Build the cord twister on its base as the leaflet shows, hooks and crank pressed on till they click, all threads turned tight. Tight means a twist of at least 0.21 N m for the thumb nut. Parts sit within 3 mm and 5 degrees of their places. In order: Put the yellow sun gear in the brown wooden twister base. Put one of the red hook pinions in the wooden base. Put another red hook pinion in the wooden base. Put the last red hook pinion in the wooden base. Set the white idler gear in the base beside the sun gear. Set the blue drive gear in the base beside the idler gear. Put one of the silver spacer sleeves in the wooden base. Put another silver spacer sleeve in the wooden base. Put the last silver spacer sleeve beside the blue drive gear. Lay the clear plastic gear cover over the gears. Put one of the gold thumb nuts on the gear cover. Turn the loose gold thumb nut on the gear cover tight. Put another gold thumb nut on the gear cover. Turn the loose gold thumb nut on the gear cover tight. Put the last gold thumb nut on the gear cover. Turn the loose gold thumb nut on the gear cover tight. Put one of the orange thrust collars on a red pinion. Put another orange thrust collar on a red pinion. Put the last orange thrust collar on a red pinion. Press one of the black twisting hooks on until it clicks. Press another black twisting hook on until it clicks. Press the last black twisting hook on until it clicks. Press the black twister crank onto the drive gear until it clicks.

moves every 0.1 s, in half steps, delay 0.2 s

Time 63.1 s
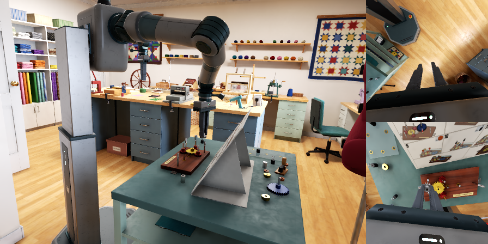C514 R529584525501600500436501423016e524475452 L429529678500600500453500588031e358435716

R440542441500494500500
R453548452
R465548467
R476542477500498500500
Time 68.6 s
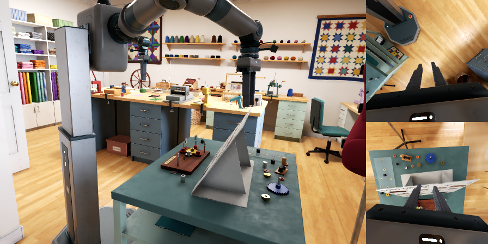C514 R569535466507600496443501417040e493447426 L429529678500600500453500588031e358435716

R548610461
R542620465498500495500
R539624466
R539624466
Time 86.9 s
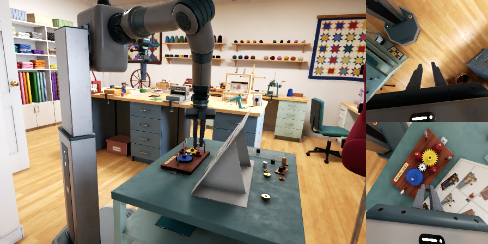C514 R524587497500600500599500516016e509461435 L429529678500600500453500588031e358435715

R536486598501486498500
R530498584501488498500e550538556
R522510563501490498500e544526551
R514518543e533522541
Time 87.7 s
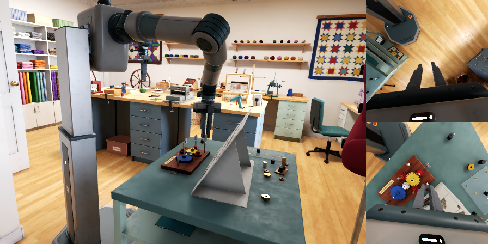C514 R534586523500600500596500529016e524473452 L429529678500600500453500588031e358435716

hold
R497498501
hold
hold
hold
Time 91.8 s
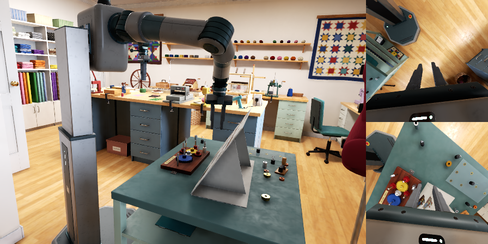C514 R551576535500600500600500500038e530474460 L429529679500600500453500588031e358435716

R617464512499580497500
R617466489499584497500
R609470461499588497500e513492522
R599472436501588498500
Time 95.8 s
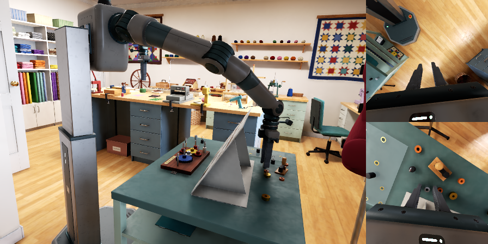C514 R601608495500600500494500400038e534491474 L430529678500600500453500588031e358435716

R498496499500500500462
hold
hold
hold
hold
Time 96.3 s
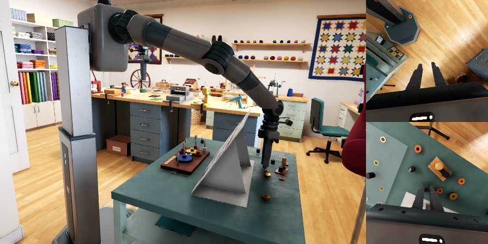C514 R601608495500600500494500400016e534491475 L429529678500600500453500588031e358435716

hold
R497468501
R498438504
R499406506501502498500
R498390513
R499382520
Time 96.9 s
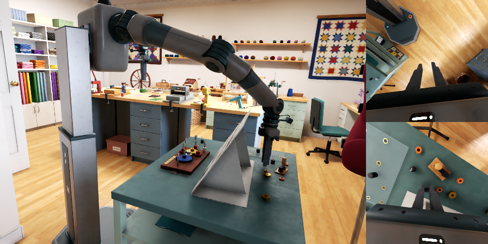C514 R602603495500600500494500400016e534488472 L430529678500600500453500588031e358435716

R500386531501502503500
R501404556499504502500
R503424580499508502500
R497444604500508500500
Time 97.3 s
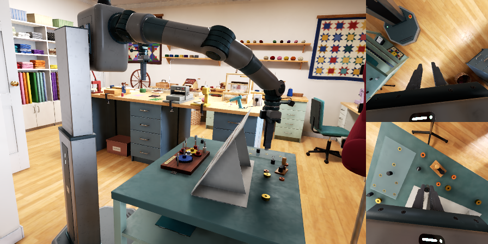C514 R602584498501600500493500400016e533478465 L429529678500600500453500588031e358435716

R487456616500510500500
R471466620500512500500
R455470616500514500500e522494540
R435482604500514500500
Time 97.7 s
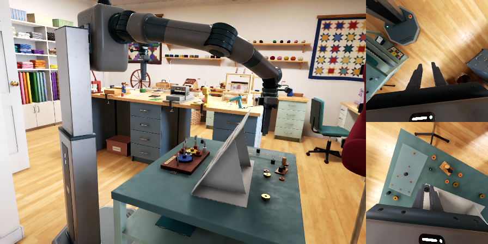C514 R602573515500600500488500401016e535476469 L430529678500600500453500588031e358435716

R418492593500514500500
R398506574502512501500
R386516557502512501500
R377522539501512503500
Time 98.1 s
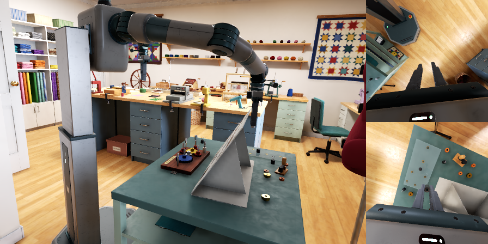C514 R592570534501600499480500402016e538475473 L429529678500600500453500588031e357435715

R373522526501512503500
R370522514501510503500
R369522504502510501500
R367522494502510501500
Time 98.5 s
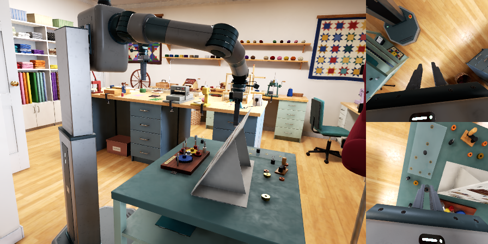C514 R572573543501600500473500404016e536476471 L429529678500600500453500588031e357435715

R368522488501508503500e485504477
R369522481499508502500e487502478
R370522478499508502500
R372524474
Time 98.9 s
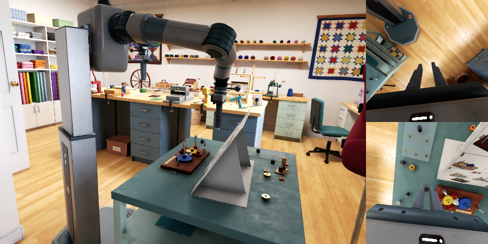C514 R549577542501600500467500406016e533477465 L429529678500600500453500588031e357435715

R377522472499506502500
R388520473502506501500
R402518476502506501500
R423518479
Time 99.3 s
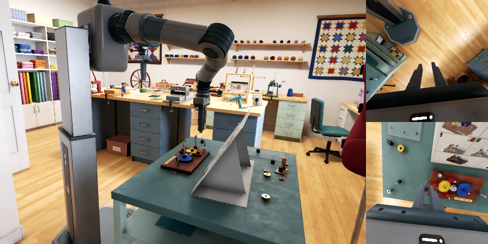C514 R527582538501600500463500407016e530479461 L429529678500600500453500588031e358435716

R441518484499502502500
R465512489
R482506496
hold
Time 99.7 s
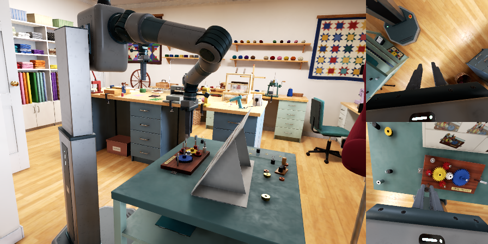C514 R512585534500600500461500408016e528481459 L429529678500600500453500588031e358435716

hold
hold
hold
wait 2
R501500498
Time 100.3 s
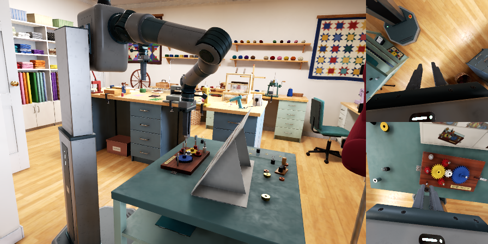C514 R510586534500600500460500408016e528482459 L429529678500600500453500588031e358435716

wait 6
R496500498
R496502498
R496506498
R497508501
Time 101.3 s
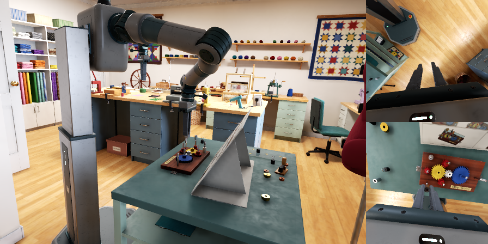C514 R510587534500600500460500408016e528482459 L429529678500600500453500588031e358435716

R497510501
R498510499
R498508499
R498506499
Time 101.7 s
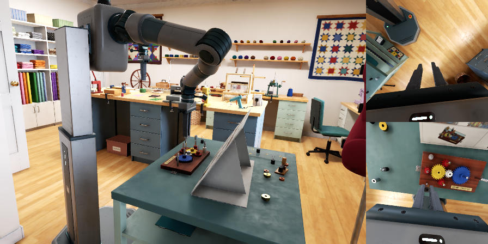C514 R510588534500600500460500408016e528483460 L429529678500600500453500588031e358435716

hold
hold
hold
R498516499e506504510
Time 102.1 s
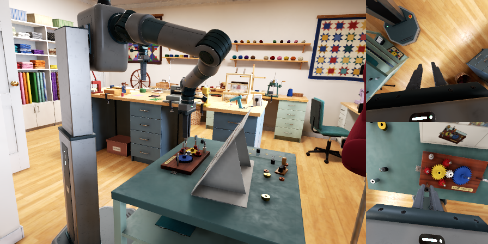C514 R510590534500600500460500408016e528484460 L429529678500600500453500588031e358435716

R498536499e507514517
R498552499e507524521
R498556499e505528521
R496550498
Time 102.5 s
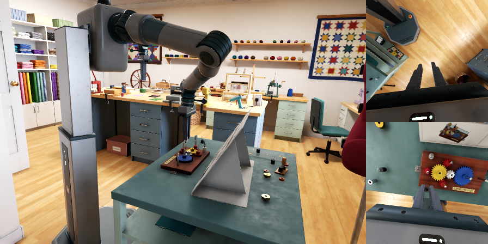C514 R510593534500600500460500408016e529484461 L429529678500600500453500588031e358435716

R498540499
R498524499
R498510499501500498515
hold
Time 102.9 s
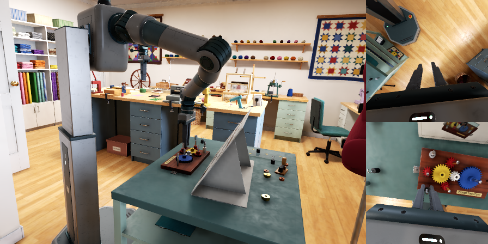C514 R510602534500600500460500408016e529489464 L429529678500600500453500588031e358435716

hold
hold
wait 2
R498472499
R498442499
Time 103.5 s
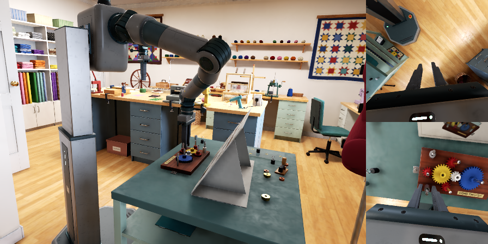C514 R510603534500600500460500408031e529490465 L429529678500600500453500588031e358435716

R500412504500498500500
R503402513500494500507
R506412528500486500500
R512432548500478500500
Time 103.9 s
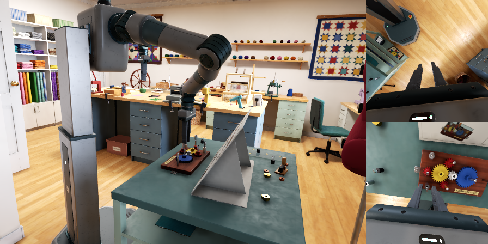C514 R510595534500600500461501408031e529486462 L429529678500600500453500588031e358435716

R521464571499468502500e537504561
R526490587499462502500
R528510597498458499500
R527518598500456500500
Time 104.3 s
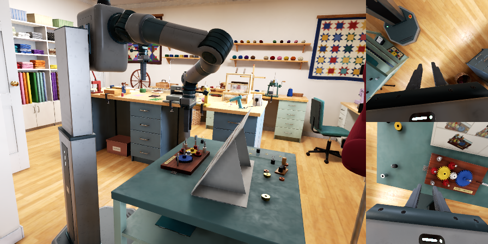C514 R512582541500600501472501404038e531483465 L429529678500600500453500588031e358435716

R527522598501454498500
R527524598501454498500e530526602
R529524599501454498500e527520603
R529526599500456500500e523516601
